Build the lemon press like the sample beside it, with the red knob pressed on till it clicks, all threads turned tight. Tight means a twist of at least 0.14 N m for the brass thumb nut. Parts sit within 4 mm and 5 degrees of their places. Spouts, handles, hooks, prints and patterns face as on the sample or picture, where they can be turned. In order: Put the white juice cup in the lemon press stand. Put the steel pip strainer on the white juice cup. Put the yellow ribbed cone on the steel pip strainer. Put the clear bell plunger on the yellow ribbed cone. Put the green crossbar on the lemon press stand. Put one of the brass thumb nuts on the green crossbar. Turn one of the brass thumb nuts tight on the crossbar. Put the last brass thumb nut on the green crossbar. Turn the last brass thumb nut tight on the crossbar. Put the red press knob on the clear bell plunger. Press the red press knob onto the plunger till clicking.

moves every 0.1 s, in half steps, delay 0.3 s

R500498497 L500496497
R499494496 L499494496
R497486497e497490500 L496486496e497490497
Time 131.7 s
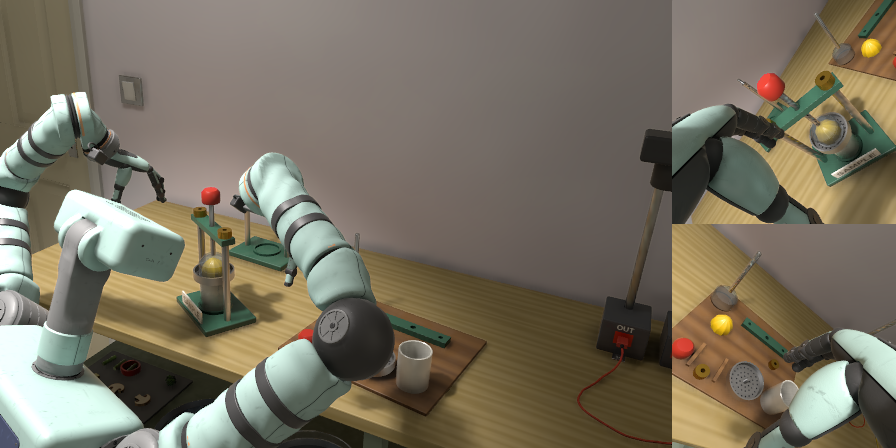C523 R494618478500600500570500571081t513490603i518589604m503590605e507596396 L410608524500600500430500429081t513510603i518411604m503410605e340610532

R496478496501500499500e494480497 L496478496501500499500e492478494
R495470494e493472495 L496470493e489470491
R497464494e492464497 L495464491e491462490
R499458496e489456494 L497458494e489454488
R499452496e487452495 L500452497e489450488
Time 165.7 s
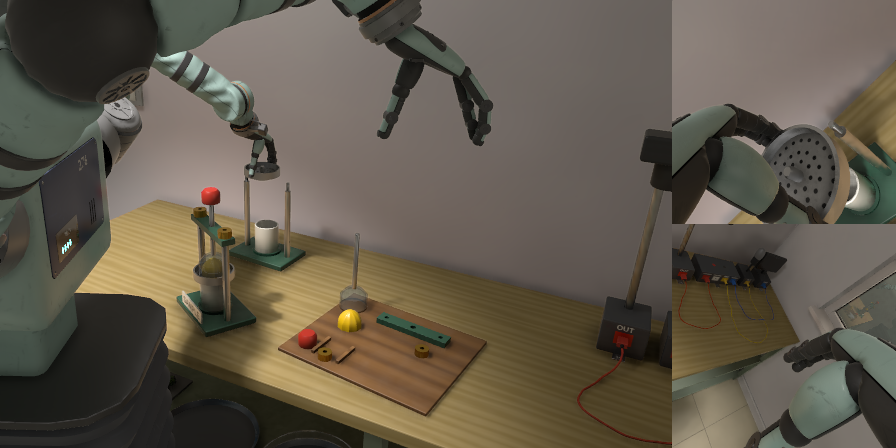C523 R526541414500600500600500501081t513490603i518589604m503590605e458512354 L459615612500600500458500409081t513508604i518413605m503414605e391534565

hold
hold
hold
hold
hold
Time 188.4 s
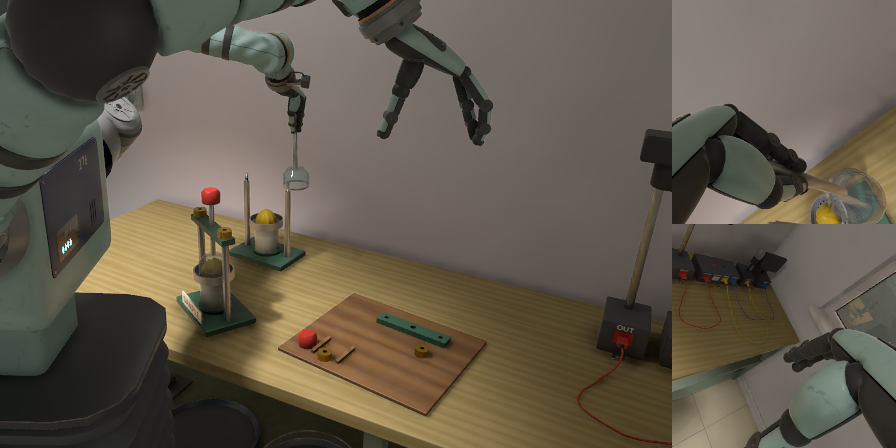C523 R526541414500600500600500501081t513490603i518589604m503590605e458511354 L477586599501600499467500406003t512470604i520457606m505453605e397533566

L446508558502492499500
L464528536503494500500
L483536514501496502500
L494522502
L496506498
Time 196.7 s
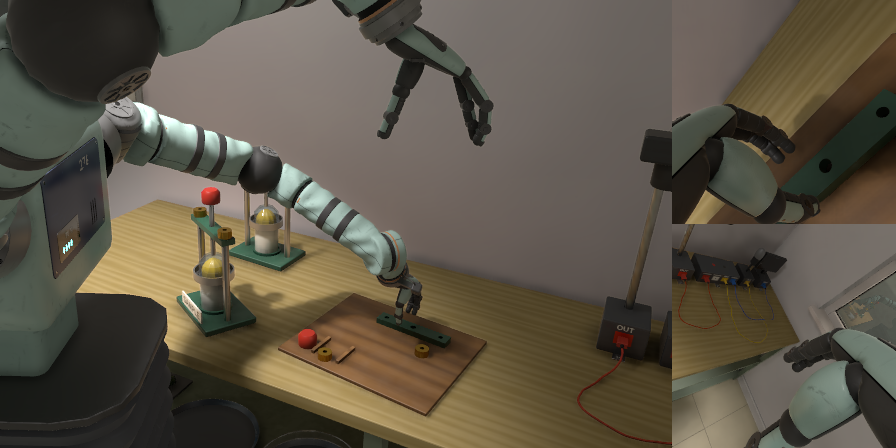C523 R526541413500600500600500501081t513490603i518589604m503590605e458511354 L542672533500600500444499417041t513488605i520434606m505434605e465595535

hold
hold
hold
Lt500497500i500503500m500503500
Lt500491500i500509500m500508500
Lt500496500i500504500m500504500
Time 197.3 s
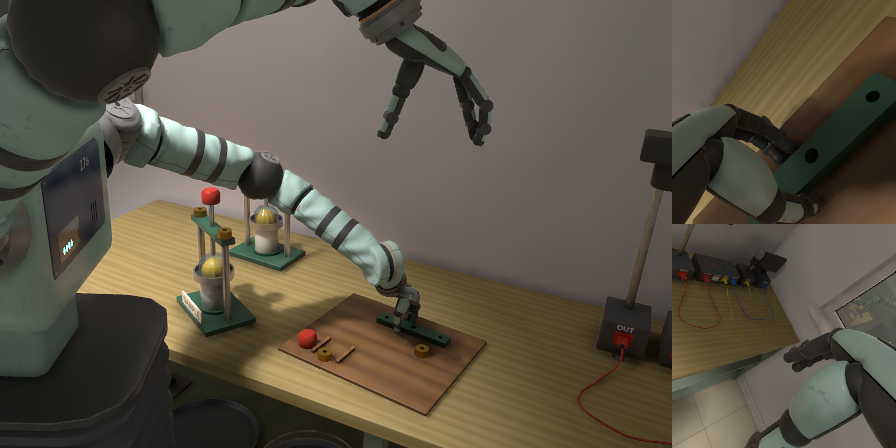C523 R526541413500600500600500501081t513490603i518589604m503590605e458511354 L542675533500600500444500417041t513488605i520434606m505434605e465596534

Lt500493499i500503499m500503499
Lt501486497i499506498m500506498
Lt502480494i499510497m500509497
Li499509498
Li499509498m500508498
hold
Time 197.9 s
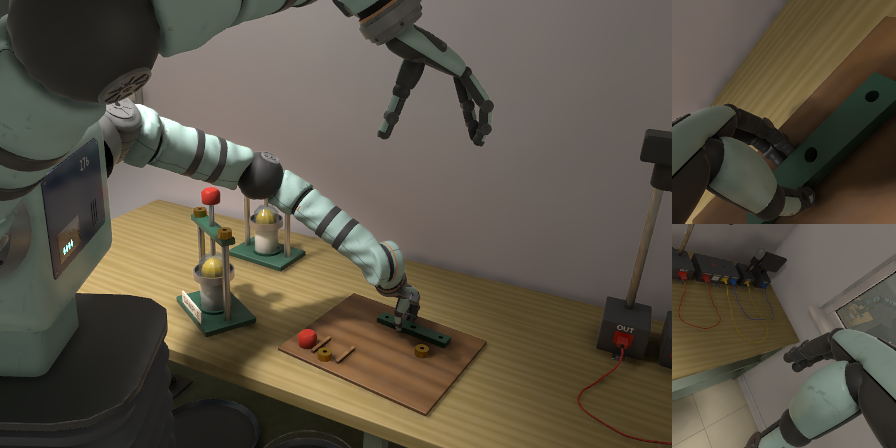C523 R526541413500600500600500501081t513490603i518589604m503590605e458511354 L542675533500600500444500417026t513479604i520441605m505441604e465596534

hold
hold
L492470503
L486442511
L471426528
L455418543500498500500
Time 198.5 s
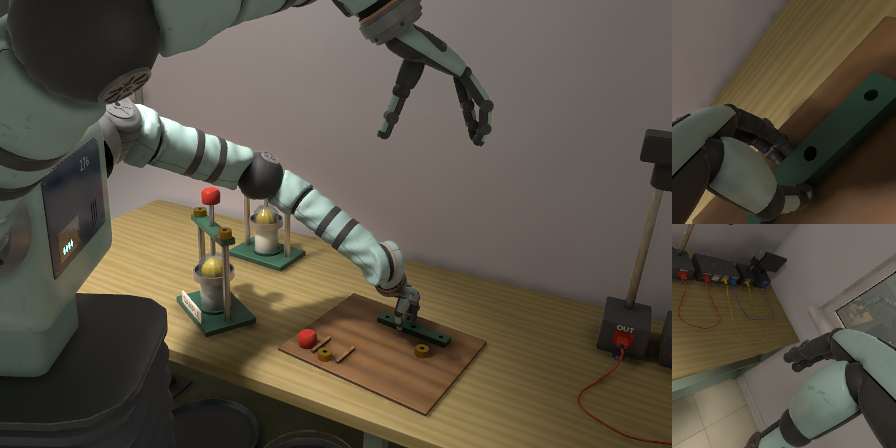C523 R526541413500600500600500501081t513490603i518589604m503590605e458511354 L542675533500600500444500417025t513478604i520441605m505441605e465596534

L444418552
L440424557500498500500
L439428558e444440562
L437432559e445438553
L439434561500498500500
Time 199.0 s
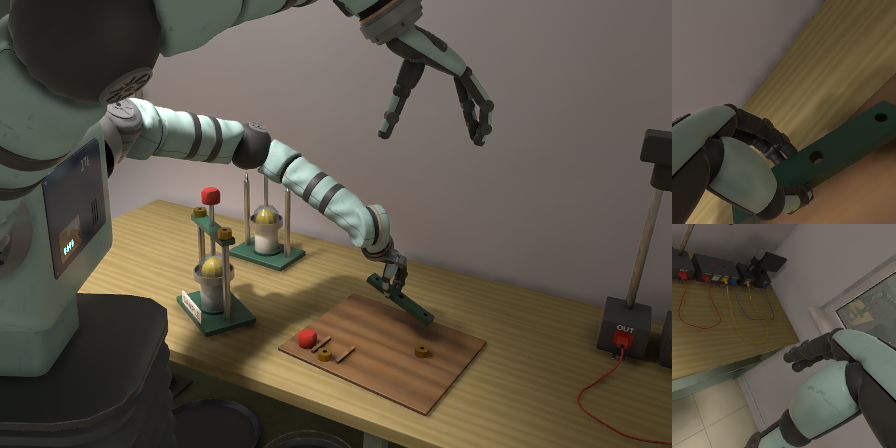C523 R526541414500600500600500501081t513490603i518589604m503590605e458511354 L533657542500600500445500417025t513478604i519441605m505441605e457584551

L437434559
L436434561
L434436562498498501500t500484495m499508497
L435436563
L435438563501498502500
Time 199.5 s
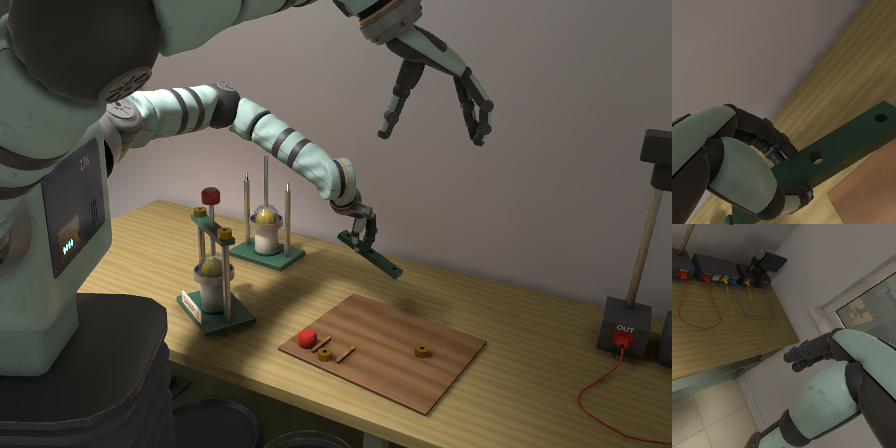C523 R526541414500600500600500501081t513490603i518589604m503590605e458511354 L517640559501600500445501416025t513478604i519441605m505441605e439568566

L434438562
L434440562500498500500
L434442565
L434442565500498500500
L433442563
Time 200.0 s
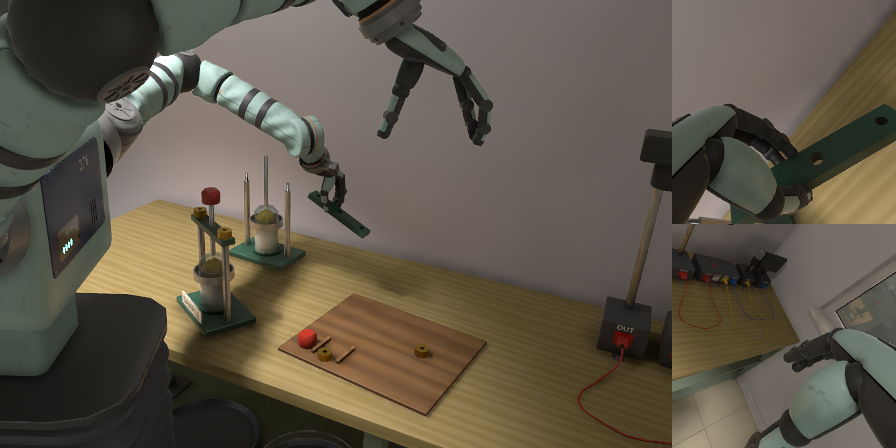C523 R526541414500600500600500501081t513490603i518589604m503590605e458511354 L498623578500600500447500415025t512478604i519441605m505441604e415549572

L433444563500498500500
L435446563
L434446565501498502500
L432448566e454476480
L431450564500498500500
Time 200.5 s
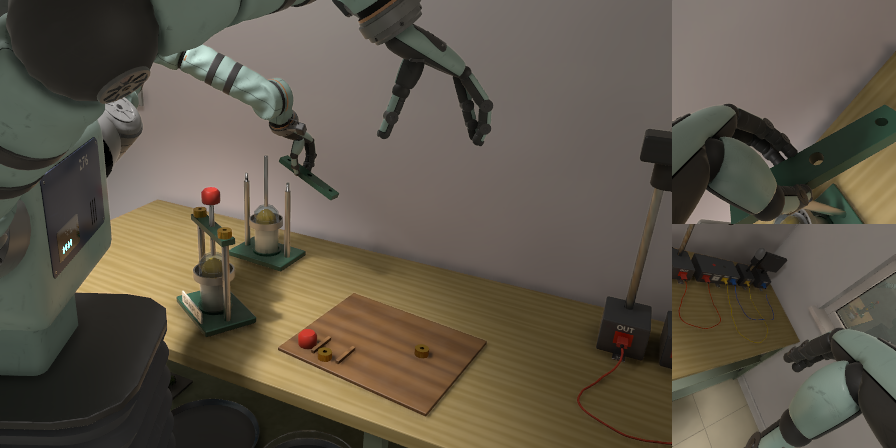C523 R526541414500600500600500501081t513490603i518589604m503590605e458511354 L480608597501600500448500415025t512478604i519441605m505441604e397535567

L431454564
L434462562502498499500
L449478548
L464492531501498502500
L481496515
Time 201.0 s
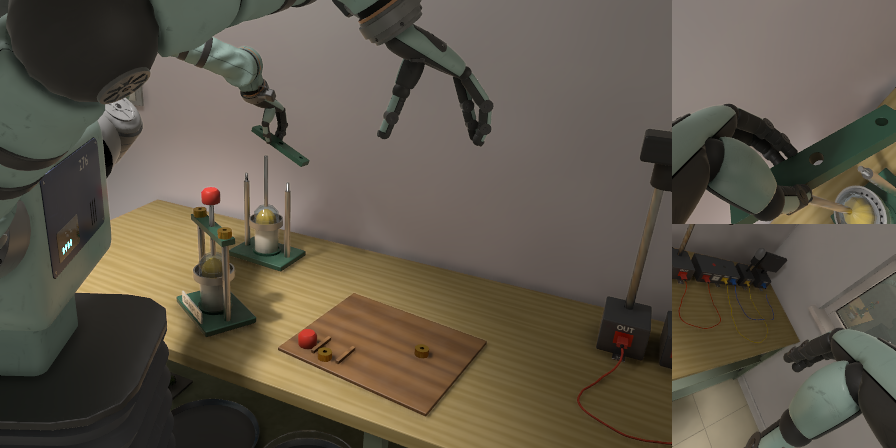C523 R526541414500600500600500501081t513490603i518589604m503590605e458512354 L462596615501600500449500414025t512478604i519441605m505441604e386529562

hold
hold
hold
hold
hold
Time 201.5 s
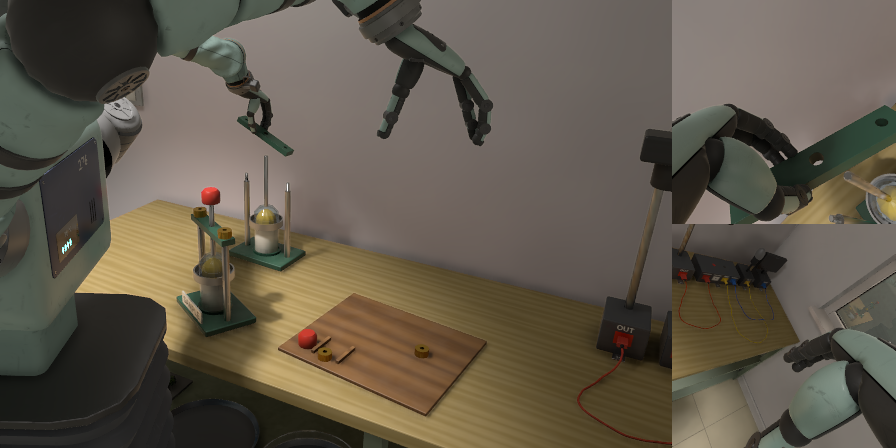C523 R526541414500600500600500501081t513490603i518589604m503590605e458512354 L456595622500600500450500413025t512478604i519441605m505441604e385529561

hold
L496496495
hold
hold
hold
